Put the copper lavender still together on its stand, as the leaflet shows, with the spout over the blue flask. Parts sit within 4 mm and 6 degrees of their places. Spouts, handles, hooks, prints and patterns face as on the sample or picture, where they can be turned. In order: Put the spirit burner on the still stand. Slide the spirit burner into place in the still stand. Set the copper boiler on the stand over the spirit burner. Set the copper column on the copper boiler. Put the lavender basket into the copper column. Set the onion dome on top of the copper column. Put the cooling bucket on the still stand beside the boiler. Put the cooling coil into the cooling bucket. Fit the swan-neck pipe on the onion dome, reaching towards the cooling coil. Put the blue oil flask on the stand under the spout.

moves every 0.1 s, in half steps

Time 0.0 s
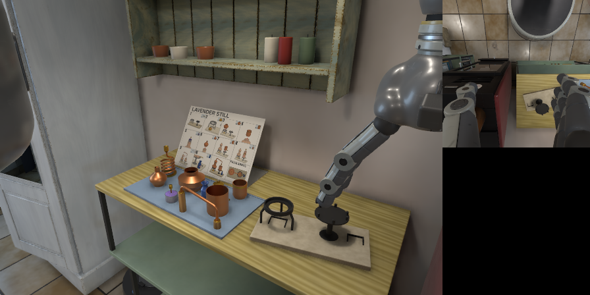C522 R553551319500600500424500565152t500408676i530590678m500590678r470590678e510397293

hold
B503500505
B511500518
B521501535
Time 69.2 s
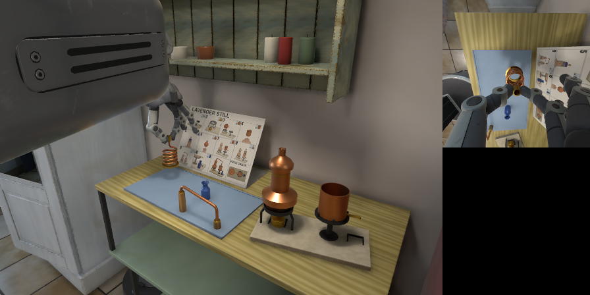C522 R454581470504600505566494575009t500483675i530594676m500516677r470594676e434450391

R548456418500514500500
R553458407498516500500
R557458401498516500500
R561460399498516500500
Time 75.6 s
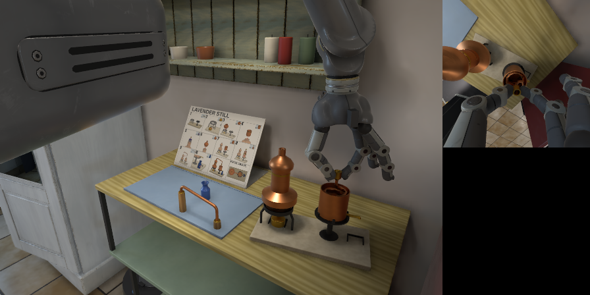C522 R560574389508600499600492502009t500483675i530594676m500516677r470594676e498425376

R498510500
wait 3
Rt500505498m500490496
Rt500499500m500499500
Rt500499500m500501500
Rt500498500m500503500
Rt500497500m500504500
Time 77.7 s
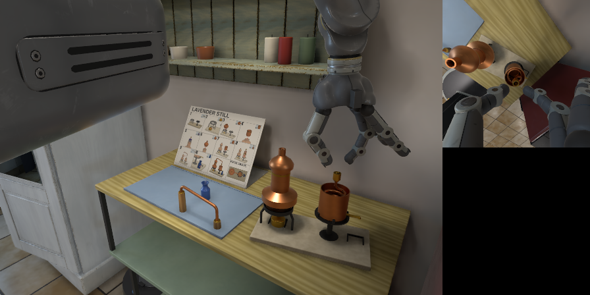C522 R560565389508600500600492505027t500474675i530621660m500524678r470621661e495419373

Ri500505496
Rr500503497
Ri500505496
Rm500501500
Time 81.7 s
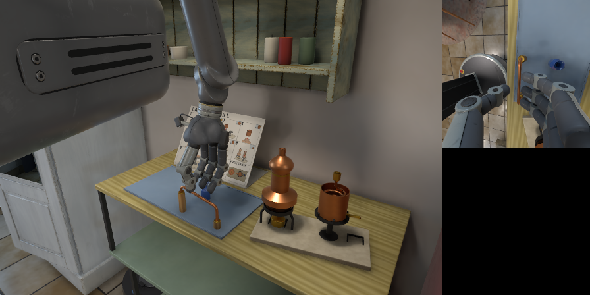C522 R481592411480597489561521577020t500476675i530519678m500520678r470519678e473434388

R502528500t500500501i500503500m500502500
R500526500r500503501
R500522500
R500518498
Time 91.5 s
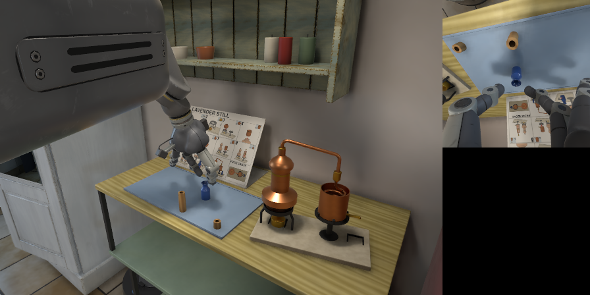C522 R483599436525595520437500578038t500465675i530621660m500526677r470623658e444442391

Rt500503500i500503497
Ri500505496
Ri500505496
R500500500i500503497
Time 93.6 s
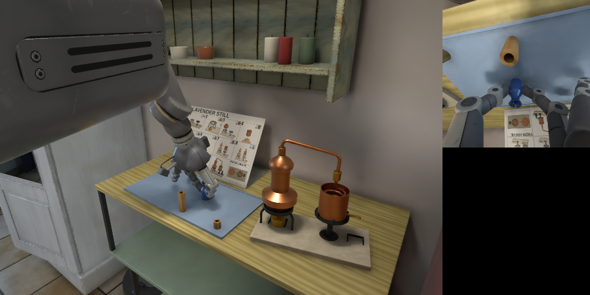C522 R483611436525595520437500578023t500474675i530619662m500521677r470620660e444454393

Rt500512496i500492506m500483494r500492506
Rt500512496i500494504r500492506
Ri500498501r500492505
Rr500492505
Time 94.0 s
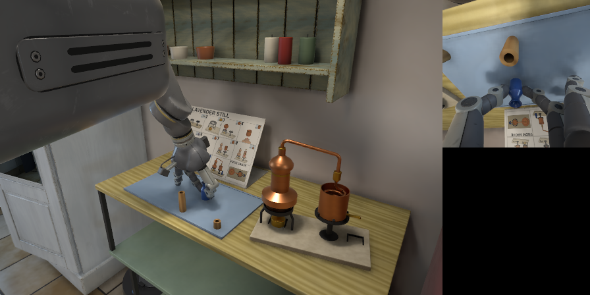C522 R483611436525595520437500578022t500475675i530606672m500521677r470610668e444454393

Ri500503498r500492505
Rr500492505
R498498500i500504497r500492504
hold
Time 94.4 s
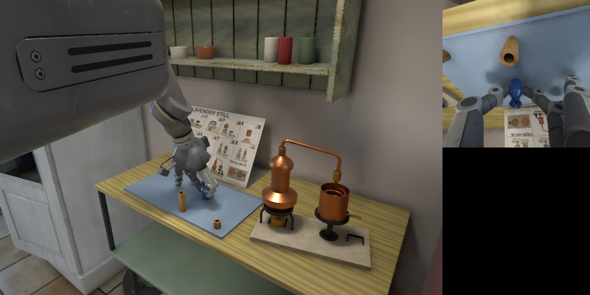C522 R483611436525595520437500578022t500475675i530605672m500521677r470600674e444454393

hold
Rr500496501
hold
R502490498500498500500
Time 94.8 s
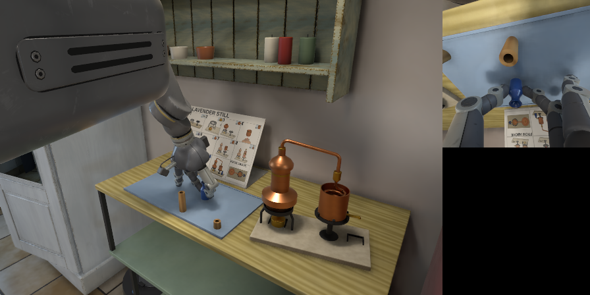C522 R483611436525595520437500578022t500475675i530602674m500521677r470594676e443454393

R502470496500494500500
R509448484500486500500
R522432461500478500500
R539432436500470500500
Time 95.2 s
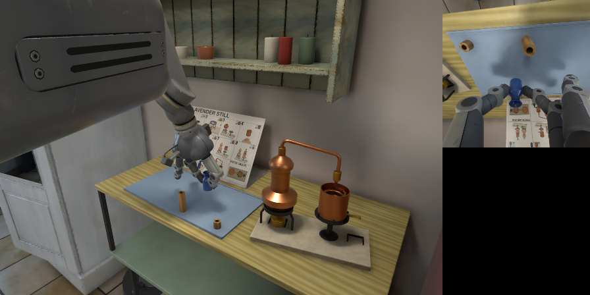C522 R485601432523595522429500571022t500475675i530602674m500521677r470594676e448442392

R553446413500464500500
R559466399500460502500e603446479
R562480393500458502500e607466479
R566490391500456500500e601484481
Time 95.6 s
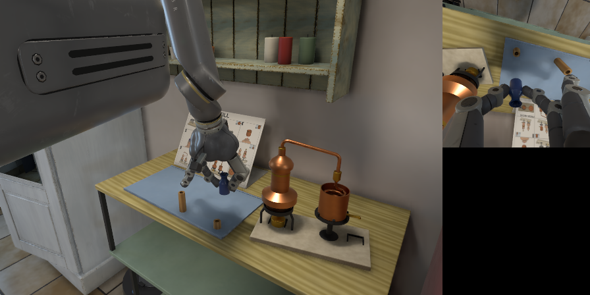C522 R499592408513595529410500543022t500475675i530602674m500521677r470594676e467430387

R564496391500454500500
R567498395500454500500
R573500398500454500500
R579500402500454500500
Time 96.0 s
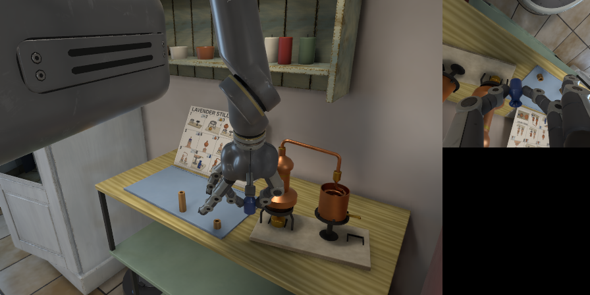C522 R512591388504595532401500513022t500475675i530602674m500521677r470594676e488431383

R587500408500454500500
R596498423500454500500
R607498435500456500500
R614498456498456500500
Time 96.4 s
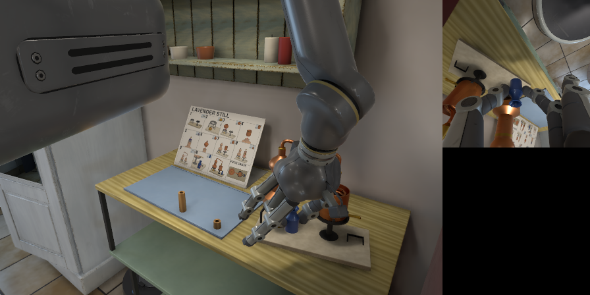C522 R536591369492594532404500473022t500475675i530602674m500521677r470594676e508435374

R621500482498456500500e549536478
R624506504500458500500e543552486
R621516514500460500500e545562484
R601538515500466500500
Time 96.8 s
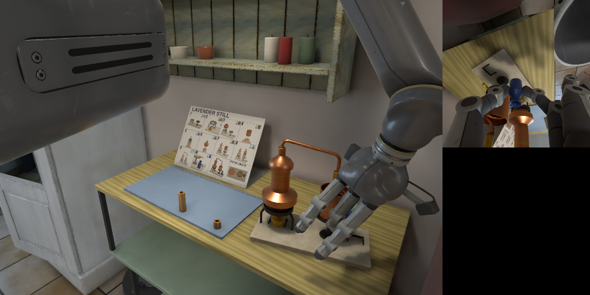C522 R562593369481594527417499444022t500475675i530602674m500521677r470594676e519446370

R571564512500470498500
R539568514500478498500
R519552519500490498500
R507532516
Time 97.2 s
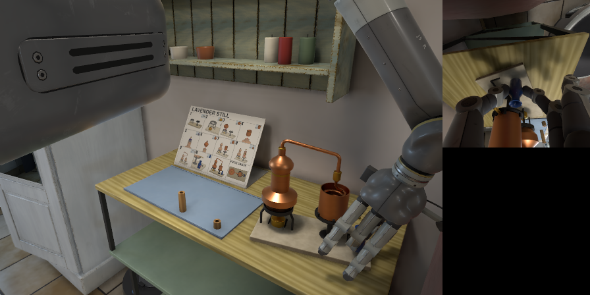C522 R570605372477595523426499433022t500475675i530602674m500521677r470594676e525463367

hold
R500502504502500498500
R500498502
hold
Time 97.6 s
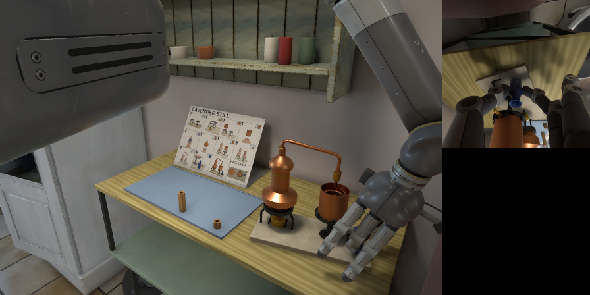C522 R571607373478595524426500433022t500475675i530602674m500521677r470594676e526464367

R502500506
R507506518
R511506529
R512504531
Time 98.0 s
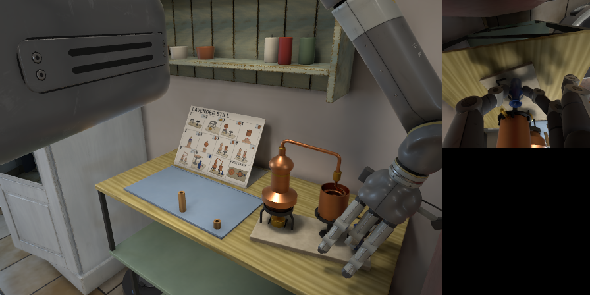C522 R572608377478594524426500433022t500475675i530602674m500521677r470594676e525466367

R513504529
R511506527
R509506518
R504504508
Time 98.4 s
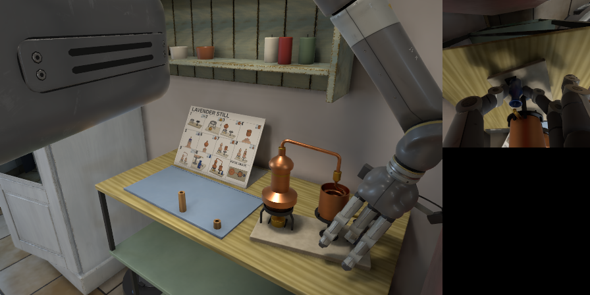C522 R574609382478595524426500433022t500475675i530602674m500521677r470594676e525469368

hold
hold
Rt500509497i500505497m500487495
Rt500503499i500502499m500496499
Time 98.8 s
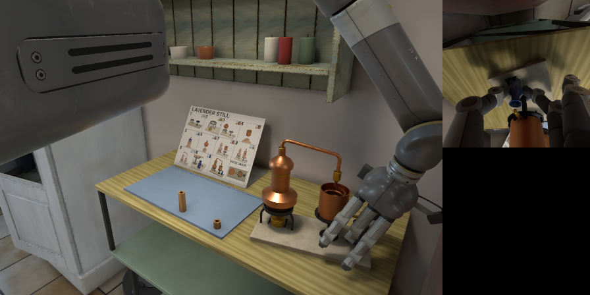C522 R574609382478595524426500433023t500475675i530603674m500521677r470594676e525469368

Rt500499500i500501500m500501500
Rt500498500m500502500
Rt500496500i500499500m500503500
Rt500496500i500498501m500503500
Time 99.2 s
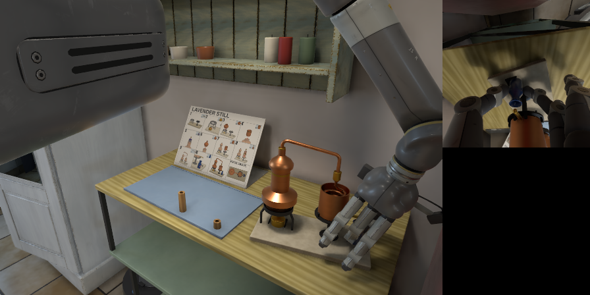C522 R574609382478595524426500433028t500473675i530602674m500524678r470594676e525469367

Rt500494500i500511493m500506500r500513493
Rt500496500i500516490r500522488
Ri500516488m500504500
Ri500511491r500513492
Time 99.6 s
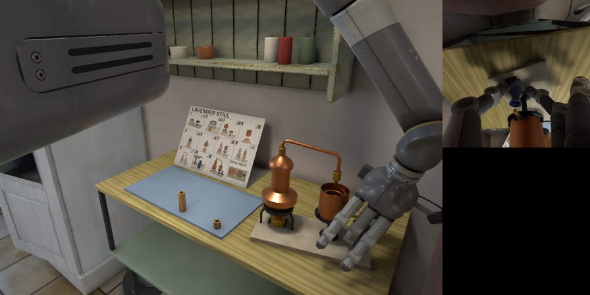C522 R574609382478595524426500433038t500468675i530615665m500530678r470614665e525469367

R502498498i500509492r500511492
R513494485i500509493r500508493
R522486469r500505495
R514472457
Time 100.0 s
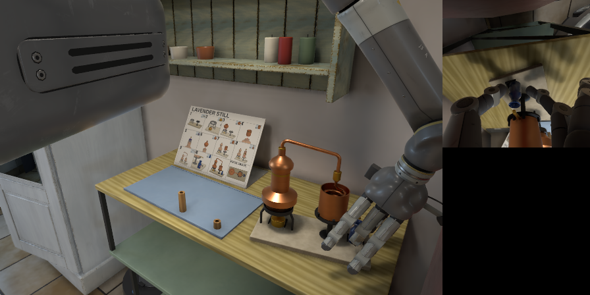C522 R577608379478594524426500433039t500468675i530622659m500530678r470623658e527468366

R505458450i500503497r500502499
R499442442
R495438440502504502500i500501499
R482456461
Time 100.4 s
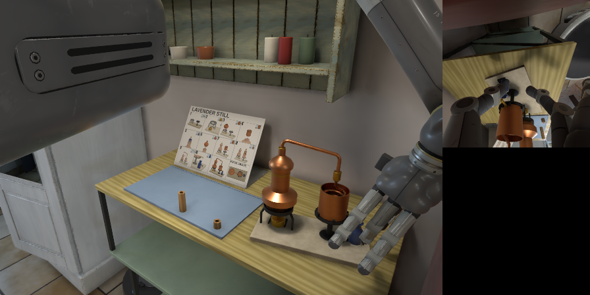C522 R575596367479595524425500434039t500468675i530625657m500530678r470625657e526457366

R481468479
R489480489
R496492496
hold
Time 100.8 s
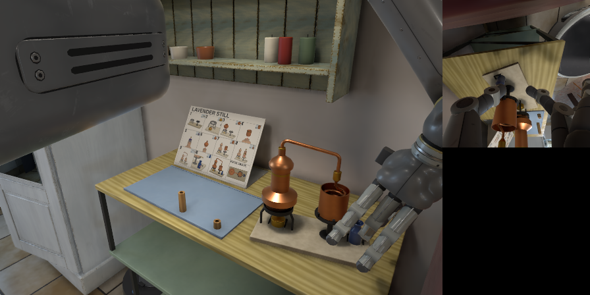C522 R573593365478595524425500434039t500468675i530625657m500530678r470625657e526452365

hold
hold
hold
hold
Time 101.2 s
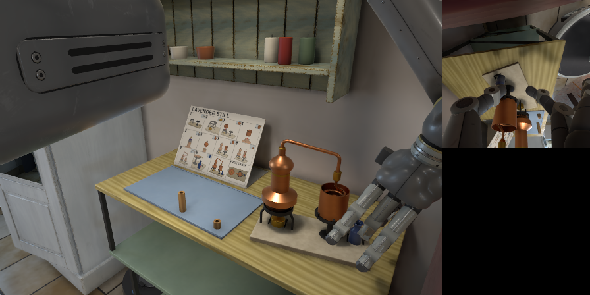C522 R573593366478595524425500434039t500468675i530625657m500530678r470625657e526452365

hold
hold
hold
hold
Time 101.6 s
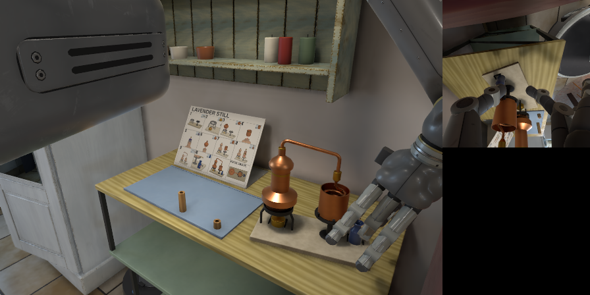C522 R573593366478595524425500434039t500468675i530625657m500530678r470625657e526452365

done
